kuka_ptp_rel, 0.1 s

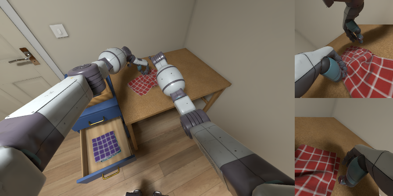R joints 60 1 -27 64 -14 -93 73, 884 -103 860, 0 4 -100, 61 -79 -3, 44, tips 21 26 153, 30 91 155, 6 91 155. L joints 86 11 -78 23 120 -54 -75, 950 80 849, 6 -13 -99, -40 90 -14, 0, tips 21 -53 151, 30 -69 154, 6 -66 153. Torso joints 525. Base. Head 3 52. Camera 157 5 1493, 62 4 -78, 6 -100 0

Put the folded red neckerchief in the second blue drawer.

R: PTP_REL {A1 -0.17, A2 -0.58, A3 0.34, A4 0.24, A5 -0.11, A6 -1.09, A7 0.72}
R: GRIP(45.2)
